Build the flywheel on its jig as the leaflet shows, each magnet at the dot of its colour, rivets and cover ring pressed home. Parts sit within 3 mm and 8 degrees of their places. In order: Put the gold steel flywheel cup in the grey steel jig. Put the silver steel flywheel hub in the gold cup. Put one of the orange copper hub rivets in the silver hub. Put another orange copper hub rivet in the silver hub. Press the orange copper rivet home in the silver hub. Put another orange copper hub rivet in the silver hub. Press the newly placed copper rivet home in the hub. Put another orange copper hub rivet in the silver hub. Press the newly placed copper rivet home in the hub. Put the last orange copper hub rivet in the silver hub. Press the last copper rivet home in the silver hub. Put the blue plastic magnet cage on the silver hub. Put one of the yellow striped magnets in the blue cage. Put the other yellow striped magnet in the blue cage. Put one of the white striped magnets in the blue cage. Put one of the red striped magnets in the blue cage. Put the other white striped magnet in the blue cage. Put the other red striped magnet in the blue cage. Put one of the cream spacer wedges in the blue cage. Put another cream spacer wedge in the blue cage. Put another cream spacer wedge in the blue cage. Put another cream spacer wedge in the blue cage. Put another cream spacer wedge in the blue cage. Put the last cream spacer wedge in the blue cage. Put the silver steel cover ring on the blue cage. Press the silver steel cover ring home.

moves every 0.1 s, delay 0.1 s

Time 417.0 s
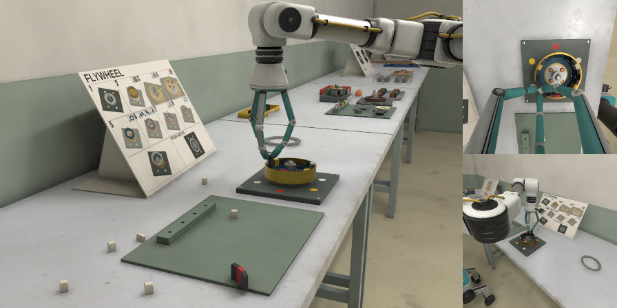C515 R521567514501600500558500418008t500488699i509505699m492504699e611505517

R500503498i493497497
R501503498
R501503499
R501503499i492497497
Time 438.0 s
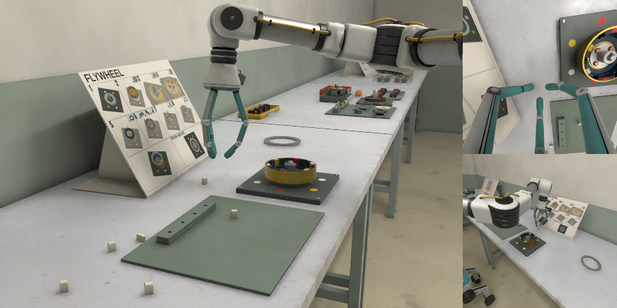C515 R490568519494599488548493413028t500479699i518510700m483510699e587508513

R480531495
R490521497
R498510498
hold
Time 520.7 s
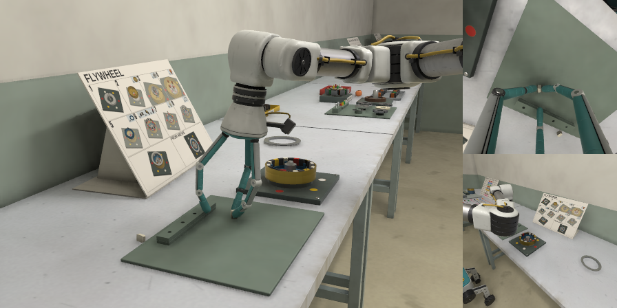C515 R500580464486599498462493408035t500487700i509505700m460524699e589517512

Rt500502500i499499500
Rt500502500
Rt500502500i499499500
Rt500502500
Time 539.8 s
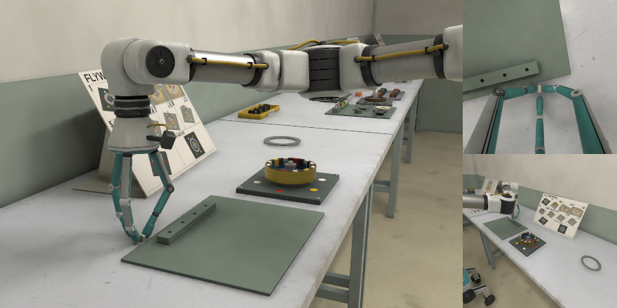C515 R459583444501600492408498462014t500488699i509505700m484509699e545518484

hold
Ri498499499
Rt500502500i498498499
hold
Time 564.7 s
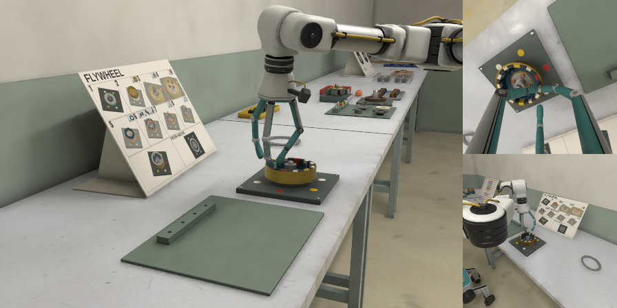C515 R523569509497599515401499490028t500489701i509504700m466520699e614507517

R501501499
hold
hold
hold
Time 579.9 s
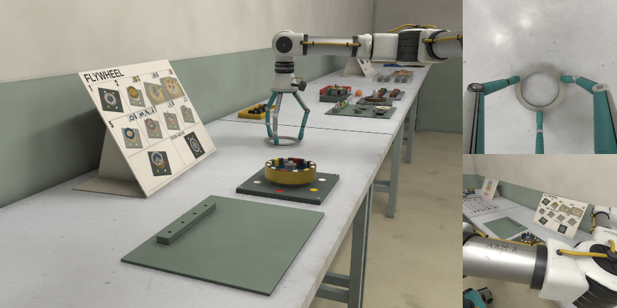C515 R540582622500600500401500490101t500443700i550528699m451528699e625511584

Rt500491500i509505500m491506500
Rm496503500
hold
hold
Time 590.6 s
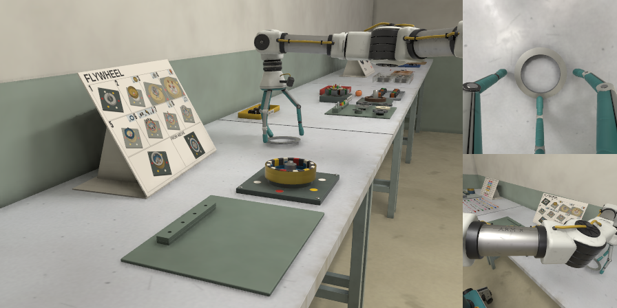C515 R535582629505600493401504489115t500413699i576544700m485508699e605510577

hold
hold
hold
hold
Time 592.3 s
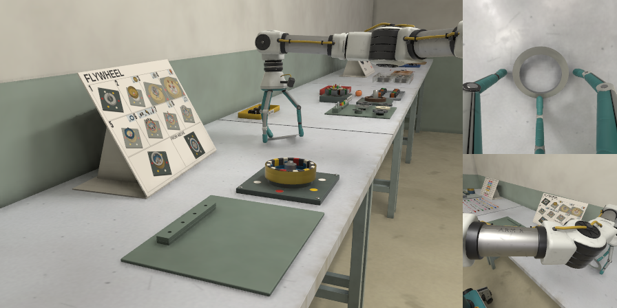C515 R534582629503600492401502489115t500413699i576544700m485508699e606510577

hold
Rt500505501i495497501
hold
Rt500505501
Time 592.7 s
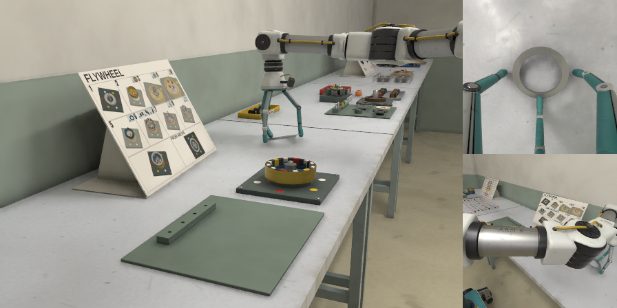C515 R534582629503600492401502489111t500416700i573542700m485508699e606510577

Rt500504500i497498500
Ri497498500
Rt500503500i497499500
Rt500503500i497499500
Rt500504500i497499500
Ri497498500
Rt500503500i497498500
Rt500503500
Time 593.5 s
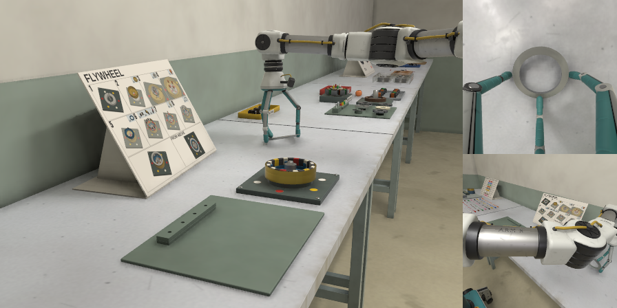C515 R534582629503600492401502489099t500425700i565538700m485508699e606510577

Rt500503500i497498500
Rt500503500
Rt500503500i497498500
Ri497498500
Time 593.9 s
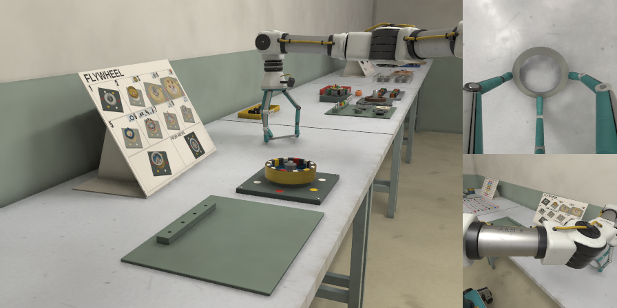C515 R534583629503600492401502489096t500428700i564537700m485508699e606510577

Rt500503500i497497500
Ri496496501
Ri495495501
Rt500503500
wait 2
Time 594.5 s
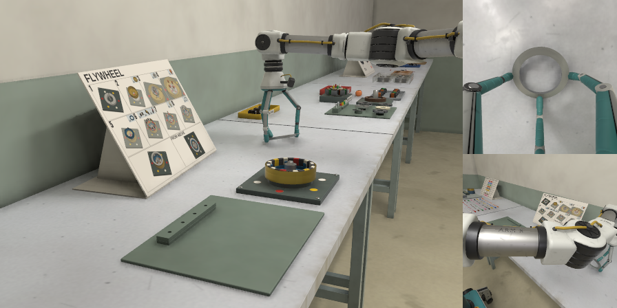C515 R534583629503600492401502489095t500429700i563537700m485508699e606510577

hold
R501498497
R501497497
R501495497
R501494497t500505500i498498500
R502493498t500506500i498497500
R502492498t500507500
R502492498t500508500i496494500
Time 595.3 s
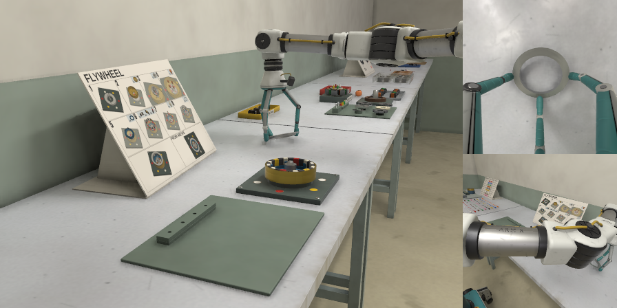C515 R534581629503600492401503489094t500431699i563538700m485509699e606509577

R501492497t500507501i495492501
R501494497i495492501
hold
hold
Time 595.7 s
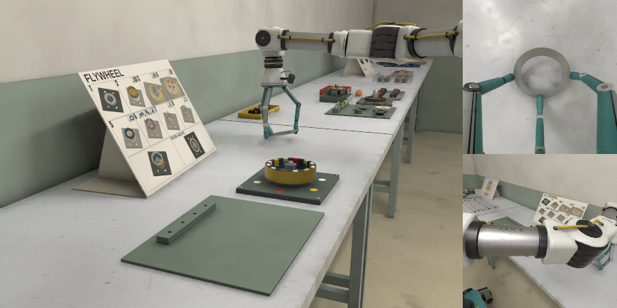C515 R534580629503600492401503489094t500433700i565538699m485509699e606509577

hold
hold
hold
hold
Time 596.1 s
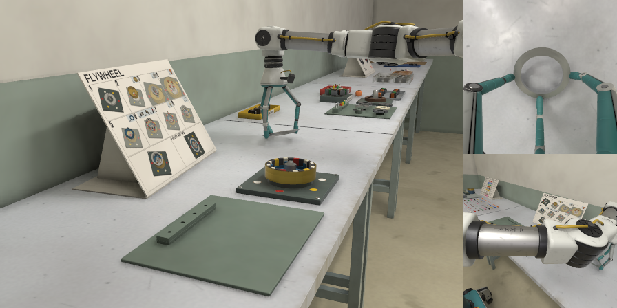C515 R534579629503600492401503489094t500433700i565538699m485509699e606509577

R501497493
R501497489e505499502
R501497483
R501497480501500501500
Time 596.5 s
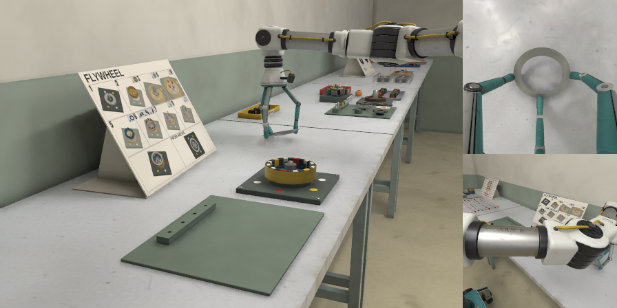C515 R534579628503600492401503489094t500433700i565538699m485509699e607509578

R500496476
R501495473502500501500
R500494471502500502500
R500494468503500502500
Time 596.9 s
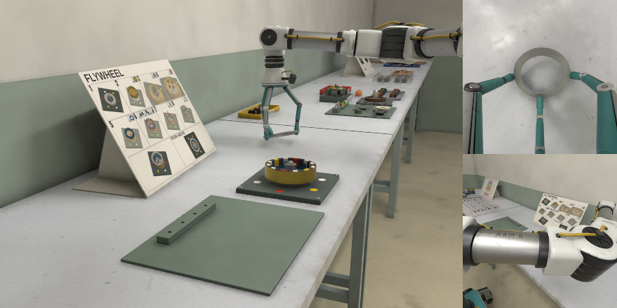C515 R534579621503600494401502489094t500433700i565538699m485509699e614509581

R500492466504500503500
R500490463505500503500
R500488461506500504500
R500488459506500504500
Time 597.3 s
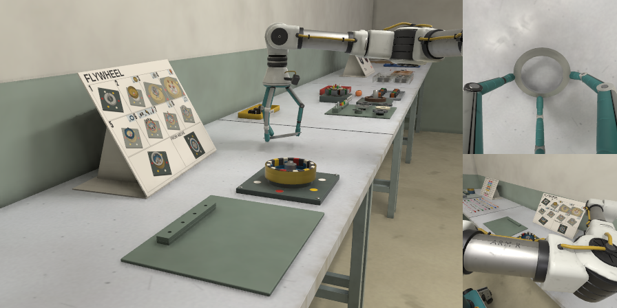C515 R534577611500600499401499489094t500433700i565538699m485509699e623510583

R500487458507500504500e517497503
R500486456507500504500
R500485454508500505500
R500485453508500505500
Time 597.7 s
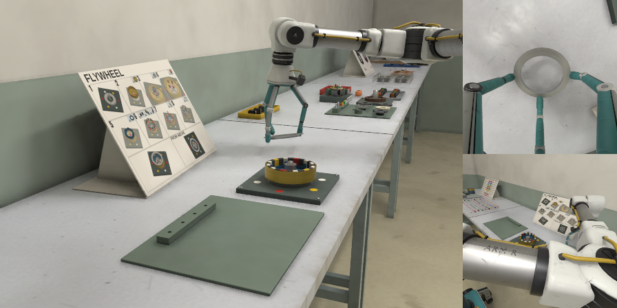C515 R533574600495600506401496489094t500433700i565538699m485509699e629509585

R500486453508500505500
R499486453507500504500
R499486453506500504500
R499487453505500503500
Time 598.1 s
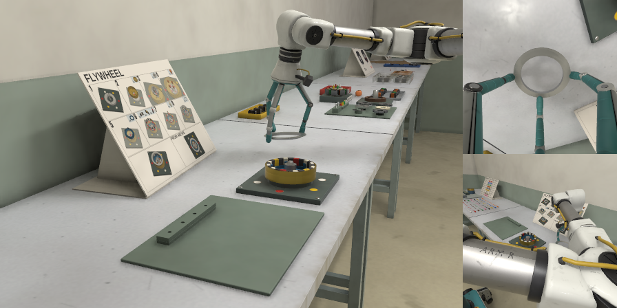C515 R533568583489598517401491489094t500433700i565538699m485509699e631509585

R499489454504500502500e488498498
R499491454
R498493455501500501500
R499495455
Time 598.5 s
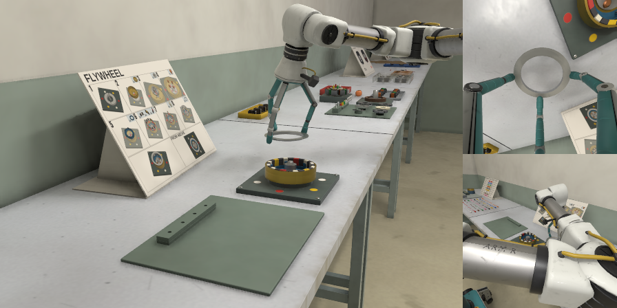C515 R532565568486596523401488488094t500433700i565538699m485509699e627509584

R499496456500500500500
R499498457
R498498458
R498499459
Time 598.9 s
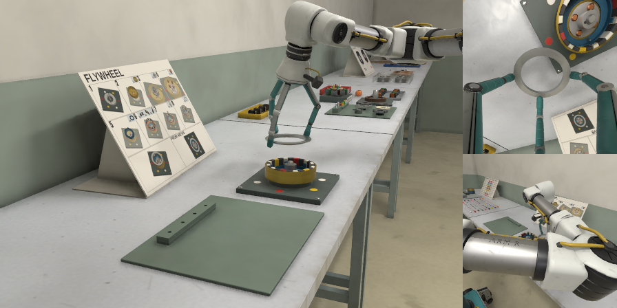C515 R532564554485596523401488488094t500433700i565538699m485509699e620510582

R499498461e479500493
R499499463
R499498465e482492494
R499499467e483488494
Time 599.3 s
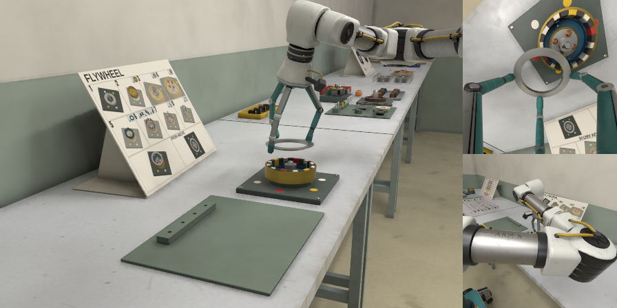C515 R531564541485596523401488488094t500433700i565538699m485509699e612510580

R499501469
R499503472
R499505475
R499505478e488496495
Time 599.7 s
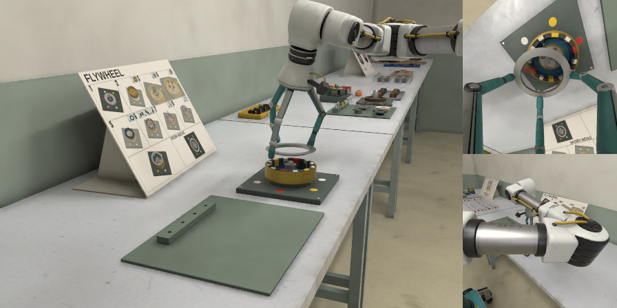C515 R530564530485596523401488488094t500433700i565537699m485509699e605507577

R500504481e491491496
R500501484e493488497
R500500488
hold
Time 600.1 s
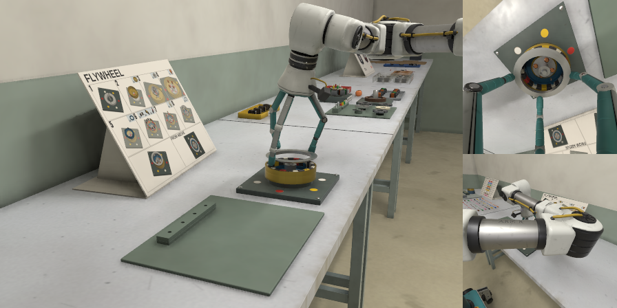C515 R530566524485596523401488488094t500433700i565537699m485509699e601505575

hold
hold
hold
hold
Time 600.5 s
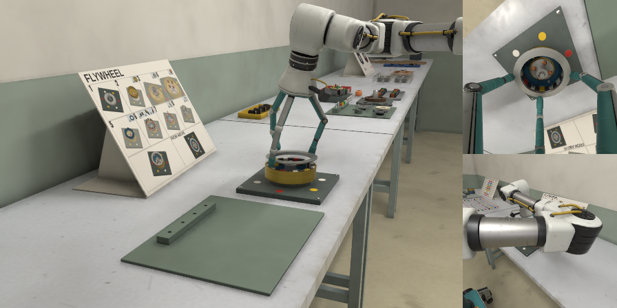C515 R530566522485596523401488488094t500433700i565537699m485509699e600504575

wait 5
R500499500
hold
hold
hold
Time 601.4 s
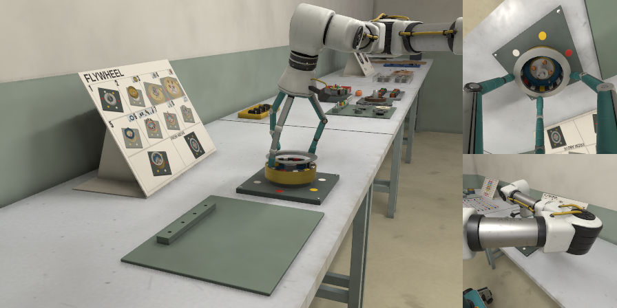C515 R530567523485596523401488488094t500433700i565537699m485509699e600505575

R500500499502500501500
R499502498503500502500
R499503498
R500502498
R501502499
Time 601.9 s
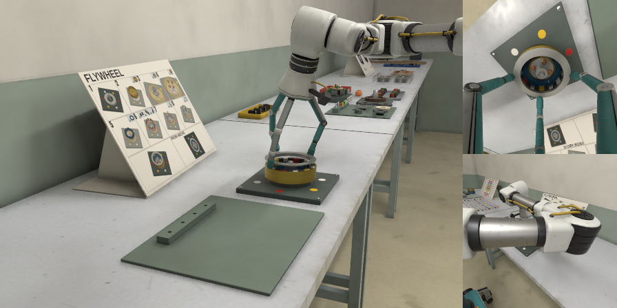C515 R529568523484595525402487488094t500433700i565537699m485509699e600505574

hold
hold
hold
R500499498
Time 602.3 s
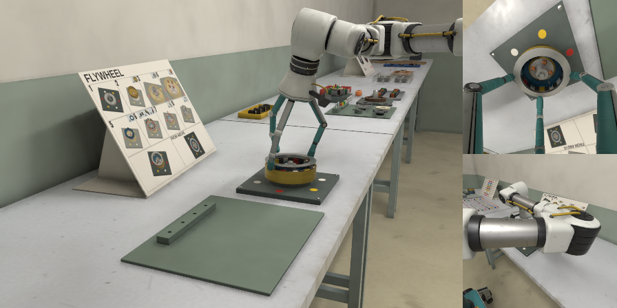C515 R529568523484595525402487488094t500433700i565537699m485509699e600506574

hold
hold
hold
hold
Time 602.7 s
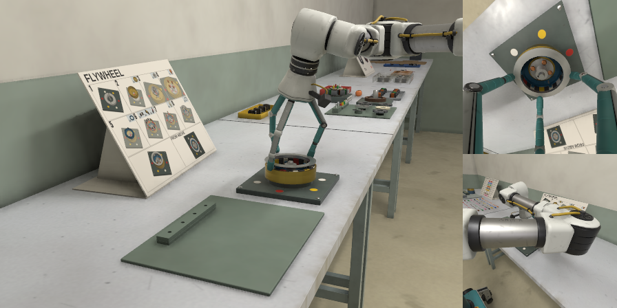C515 R529568523484595525402486488094t500433700i565537699m485509699e600506574

hold
R501499498
R501500498
hold
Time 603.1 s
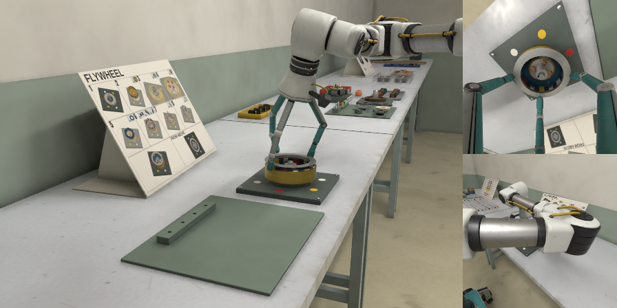C515 R529568523484595525402486488094t500433700i565537699m485509699e600506574

hold
hold
hold
hold
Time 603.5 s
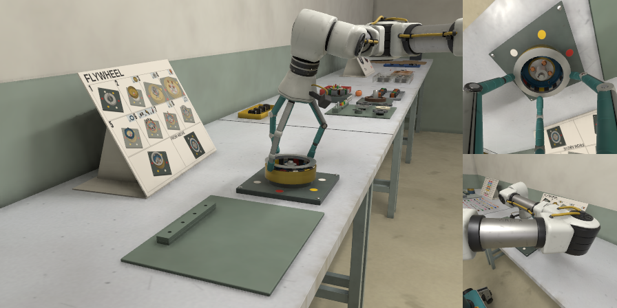C515 R529569523484595525402486488094t500433700i565538699m485509699e600506574

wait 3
R502499499
R502500499
hold
R501501499
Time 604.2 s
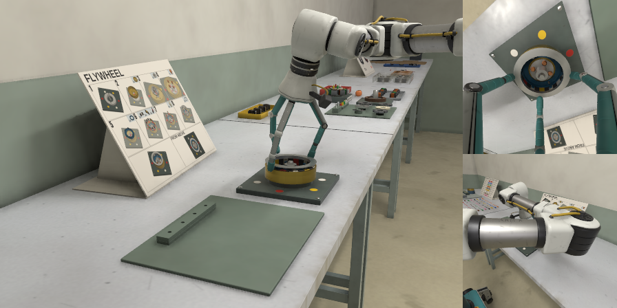C515 R530569523484595525402486488094t500433700i565538699m485509699e600506574

hold
hold
hold
hold
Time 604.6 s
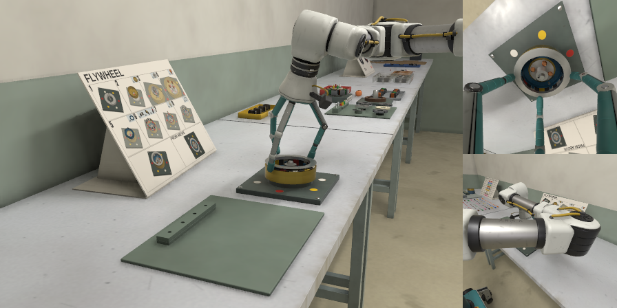C515 R530569523484595525402486488094t500434700i565538699m485509699e600506574

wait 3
R501500499
hold
R501501499
hold
hold
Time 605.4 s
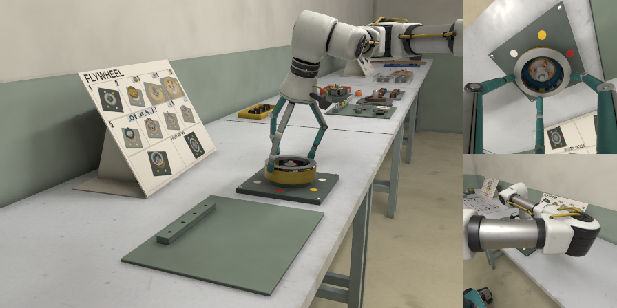C515 R530569523484595525402486488094t500434700i565539699m485509699e600506575

R501500499
hold
Rt500498499
Rt500497499
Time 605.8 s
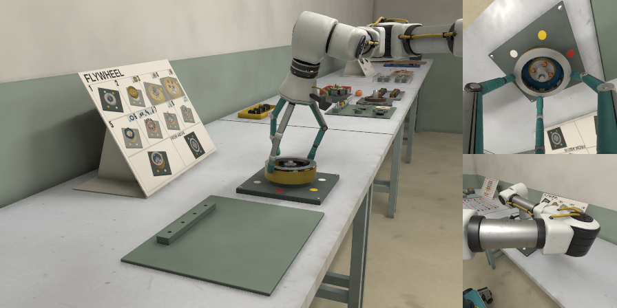C515 R530570523484595525402486488094t500434700i566539699m485509699e600507575

Rt500496499
Rt500499500
Rt500501500
Rt500503501
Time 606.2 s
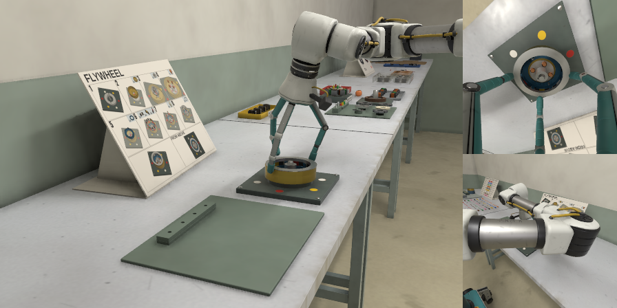C515 R530570523484595525402486488096t500430699i565538699m485509699e600507575

Rt500504501
Rt500505501
Rt500505501
Rt500505500
hold
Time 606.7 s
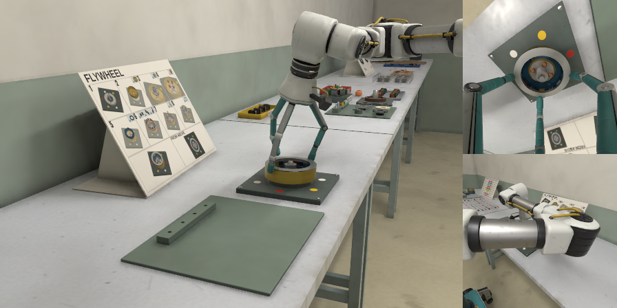C515 R530570523484595525402486488094t500433700i565538699m485509699e600507575

Rt500495500i502501500
Rt500493499
Rt500492499i502501500
Rt500495500i502500501
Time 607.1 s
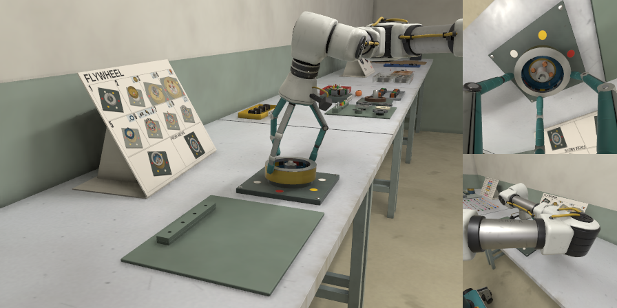C515 R530570523484595525402486488100t500428699i567540699m485509699e600507575

Rt500499501i501499501
Rt500499501i502500501
Rt500498500i503502500
Rt500497500
Rt500496500i503502500
Ri503502500
Rt500498500i503501500
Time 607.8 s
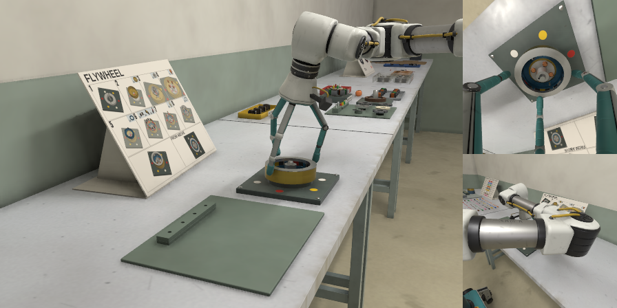C515 R530570523484595525402487488107t500422700i572542700m485509699e600507574

Ri502501500
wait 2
R500497499496500497500
R499495500491500494500
R499492501487500492500
R499492502486500491500
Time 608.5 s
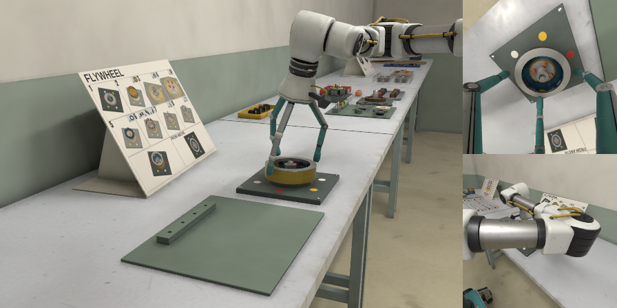C515 R530570522486597521401489488111t500420700i576544700m485509699e601506575

R499492502485500491500
R499492501486500491500
R499494500490500493500
R500496499
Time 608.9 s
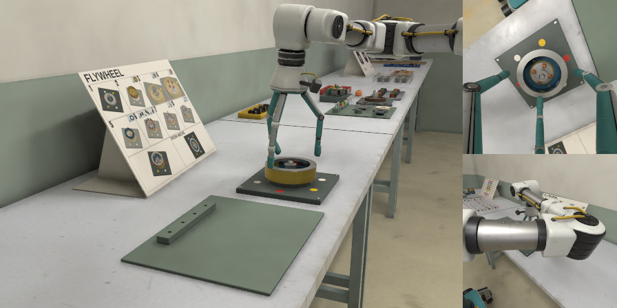C515 R530568522497600505401497489111t500420700i576544700m485509699e603505576

hold
hold
R501499499
hold
R502499497t500505500i496498500m468518500
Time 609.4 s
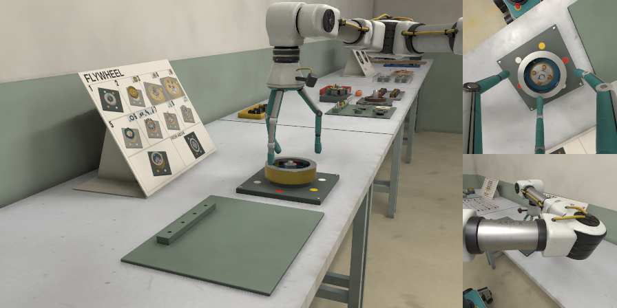C515 R530567522500600500401500489111t500420700i576544700m485509699e603505576

R504499493t500510500i491495500
R506499488t500511500i491494500e500498500
R507499486t500511499i491494499
R507499485t500511500i491495500
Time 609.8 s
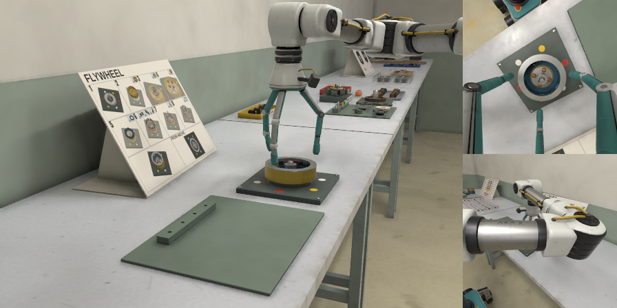C515 R531567521500600500401500489121t500429700i567539700m455526700e603505576

R506499486t500512500i490495500
R505501488t500506500i489494500
R503503492t500505500i490494500
R502504496t500502500i499499500m502499500
